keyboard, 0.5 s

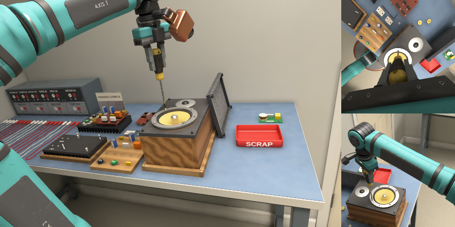R -67 163 739, 0 100 0, 77 0 63, 32. Camera 476, -6 42 91, 99 15 0

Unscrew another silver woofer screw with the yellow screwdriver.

> a1 f6 e15 x10
